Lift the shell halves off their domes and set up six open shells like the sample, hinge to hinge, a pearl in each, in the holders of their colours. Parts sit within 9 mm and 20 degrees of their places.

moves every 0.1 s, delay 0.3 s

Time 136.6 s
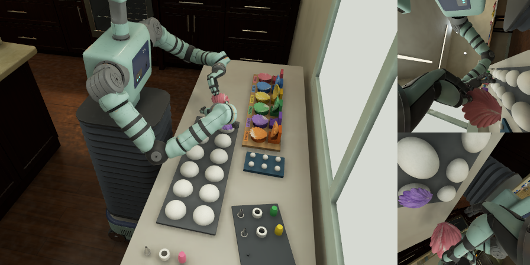C542 R514700514534523591414548519081t513487602i518592603m503592604e456707452 L517692530522559423552560561001t513467605i518453605m503454605e482699635

R505497503489512516500 L539499541501478499500
R505497504488512516500 L539499541501477499500
R505498505488511516500 L539500541501477499500
R506499505488512516500 L539501540501477499500
R506499506488512516500e516483505 L539501540502477499500
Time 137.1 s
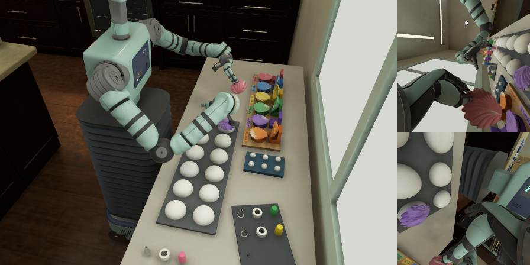C542 R517699514540553574409526531081t513486601i518592603m503593603e463698447 L540693554551560439524558578001t513467605i518453605m503454605e473694647

R506500506489511516500 L539501539502478499500
R506501506489511515500 L538501538501478499500
R506502506489511515500 L538501537501478499500
R506503507489511515500 L537502536501479499500
R507505507489511515500 L538504537501479499500
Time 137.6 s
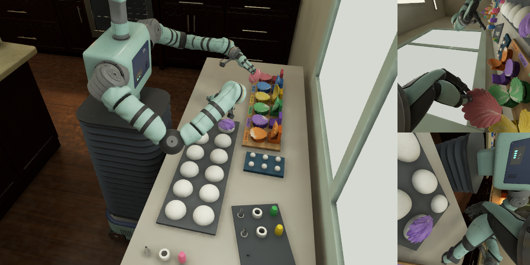C542 R521700516533580550412506548081t513486601i518592603m503593603e472688448 L563694577572561467491556583001t513467605i518453605m503454605e471688653

R507507507488511515500 L539504538501478498500
R507510507488512515500 L540507538502477499500
R507514507489512514500 L539510536502478499500
R506523506490510513500 L533515531501480499500
R505530505492508510500 L526519525501484499500
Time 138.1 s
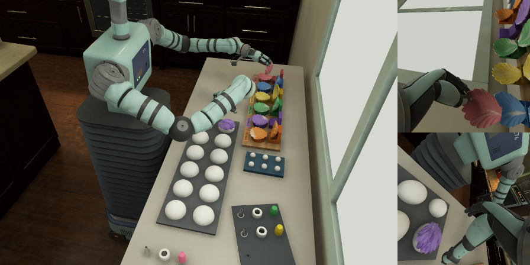C542 R525704520514596525425493566081t513486601i518592603m503593603e480678455 L585696599580560499460555573001t513467605i518453605m503454605e475693646

R502526503496504506500 L515517513501490500500
R499518501 L504512503
R498509499 L499505499
R498503499500501499500 L498501498t501496499i500502500m500502499
hold
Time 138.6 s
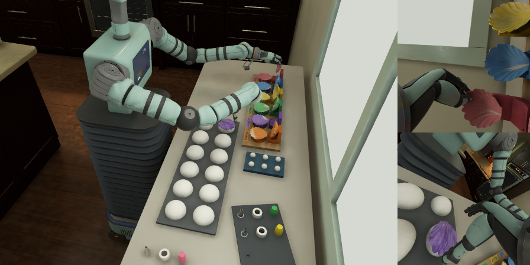C542 R528716522495599509439490578081t513486601i518592603m503593603e484677466 L601705615577559524440554559001t513467605i518453605m503454605e483701630

hold
hold
hold
hold
L499497499
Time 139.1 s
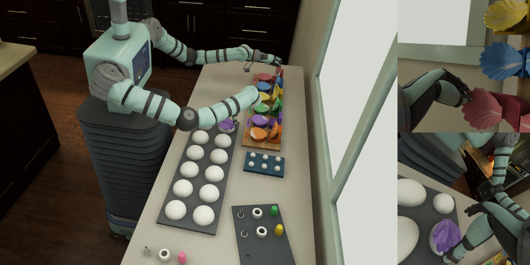C542 R528721522495599508440490579081t513486601i518592603m503593603e484678466 L602708616577559525439554558001t513467605i518453606m503454605e483701629

hold
L498497499
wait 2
R498502499 L500500498500501500500
R498507499499500500500 L500503498500502501500
R499514499 L500506498500503503500
R499519499 L501509499500503503500
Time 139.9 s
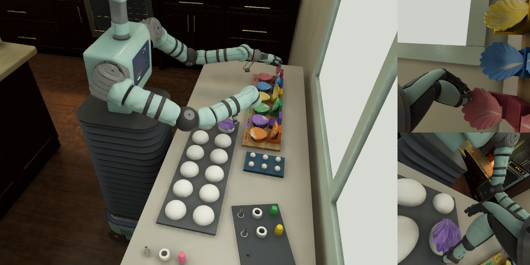C542 R528721522495600509439490579081t513486601i518592603m503593603e484678466 L602708615577559525439554558001t513467605i518453606m503454605e483701629

R499519500 L500509500500502502500
R499516499499500499500 L499507499
R498509499 L499503499
R498503499 L498501498
hold
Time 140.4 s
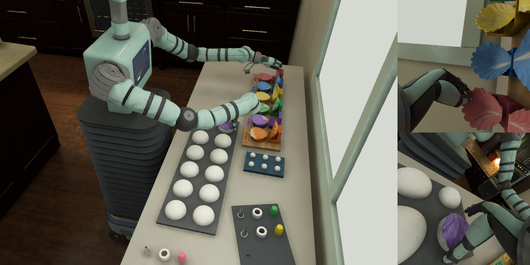C542 R528730522494600507440491579081t513486601i518592603m503593603e483681470 L603713615575562522440552561001t513467605i518453606m503454605e484698632

hold
hold
R499499500t500505503i500494503m500495502 Lt500498499i500502499m500501499
Rt500510503i500489503m500489502 Lt500501500i500501500m500501500
R498499499t500511503i500489502m500489502 L499499499i500499500m500499500
Rt500509501i500491500m500489500 Lt500501500i500498500m500498500
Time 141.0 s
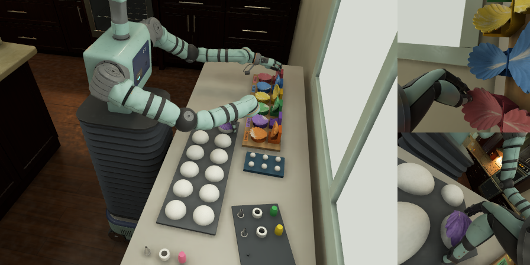C542 R528733522495600507439492579081t513486601i518592603m503593603e482682470 L603714615575562522440552561001t513467605i518453606m503454605e484698632

Rt500501500i500495500m500493500 L498498499t500502500i500497500m500497500
Rt500496499i500499501m500502500 L498497499t500503500i500496500m500496500
Rt500497500 L495495498t500508500i500492500m500491500
Rt500507502i500492500m500496500 L492492497t500513500i500488500m500487500
Rt500507502 L490491496t500512500i500489500m500488500
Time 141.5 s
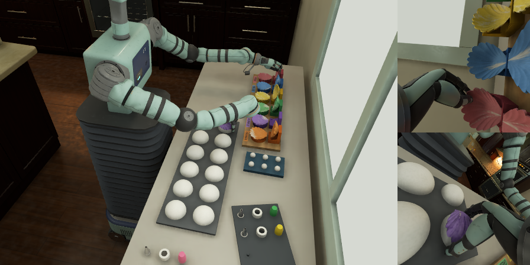C542 R528733522495600507439492579072t513495604i518581605m503579605e482682471 L603714615575562522440552561005t513469605i518451606m503452605e484698632

L490491497
R499497499 L493493498e497504498
R499495499 L496495498e500502498
R498488499501500500500 L494493497500501500500e498501500
R497479500502499498500 L489489494500503500500
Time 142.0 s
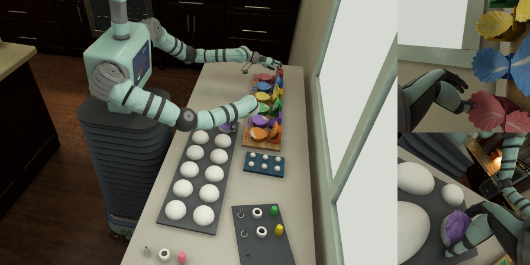C542 R528733522495600507439492579072t513493604i518578605m503577605e482682471 L600712614575562522440552561030t513481605i518439606m503439605e481700633

R496472501506495493500 L477483487500507501500
R494468502510492489500 L466478480499512502500
R492469503513489485500 L460478474498517502500
R492473504515488483500 L457479470498520502500
R492477505517487483500 L457481469499521503500e488469535
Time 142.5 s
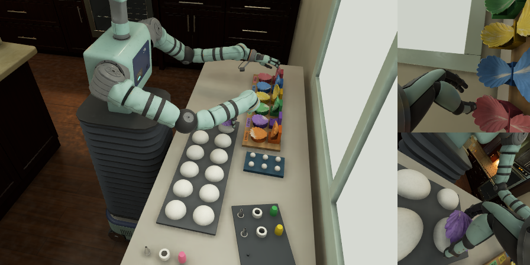C542 R528725523500599511436491577071t513493604i518578605m503576605e482681466 L594707611576563518443551564034t513483605i518437606m503437605e477701635

R492481505517486483500 L458482469498522503500e491466530
R493484504516487482500 L460483469498521503500
R494485504516487482500 L461483470498521503500
R493485505516487483500 L460483469498521503500
R493486505516487482500 L459482469498521503500
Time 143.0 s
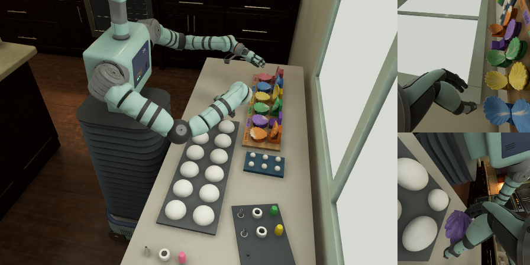C542 R525711527524588541418496557071t513493604i518578605m503576605e477687458 L571697595574566489466551579034t513484605i518437606m503437605e469688654

R494487505517486481500 L459483468498522503500
R494487505517486481500 L459483466498523503500
R494487506517486481500 L459482465498524503500
R494488506518486481500 L458482465498524503500
R494489506518486480500e495509508 L458483465498523503500
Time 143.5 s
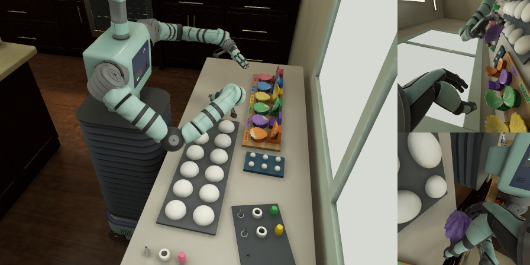C542 R522702531536559573408513536071t513493604i518578605m503576605e470696458 L549688578560569460496552585034t513484605i518437606m503437605e467680659

R495489506518486480500e498503502 L459484464498523503500
R495489506516487481500e501500502 L461485465498522503500
R496490505515488483500e501501507 L465486467499519503500
R497493504512491488500 L473490472499515502500
R497495503507494492500 L480493478499511501500
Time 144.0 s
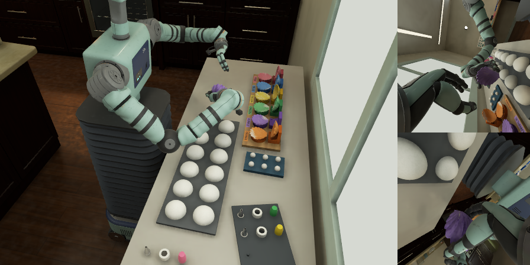C542 R519696535529522593409537520071t513493604i518578605m503576605e467701461 L528681560537570439526555579034t513484605i518437606m503437605e473681655

R497496502504497495500 L488495486499506501500
R498498500 L495497492
hold
hold
hold
